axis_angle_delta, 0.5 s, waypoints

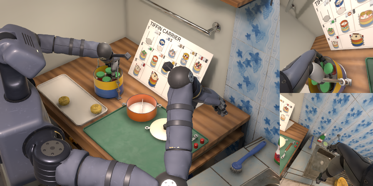R 569 -227 393, 0 0 -100, 100 0 0, 96, tips 15 -12 123, 21 106 124, 4 106 125, -13 107 122, -28 104 102. L 575 469 110, 1 1 -100, -65 -76 -2, 23, tips 15 -19 124, 15 -70 125, 7 -45 63, -10 -42 56, -22 -42 51. Base. Camera -93 -1064 1332, 36 69 -63, 88 -47 -1

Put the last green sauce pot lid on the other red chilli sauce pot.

right position: 0.0 0.0 0.0
left position: 0.0 0.0 -0.3; gripper: 0.9; thumb: 0.1 0.0 0.0; index: 0.0 0.1 0.0; middle: 0.0 0.1 0.1; ring: 0.0 0.0 0.0; little: 0.1 0.0 0.0
